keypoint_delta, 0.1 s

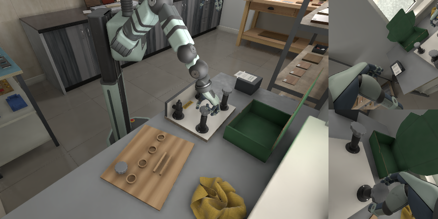R 176 535 630, -24 97 7, 93 25 -26, 55, tips 13 5 104, 20 73 105, 6 73 105, -8 34 55. L 241 246 1132, 0 100 1, -87 -1 50, 81, tips 13 10 103, 18 -89 104, 3 -89 105, -11 -90 102. Base. Camera 669, 0 65 76, 100 0 0

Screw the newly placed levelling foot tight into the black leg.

R505504516487492432486500503t500500500i500500500m500501500r500500499 L500500500 B500500500
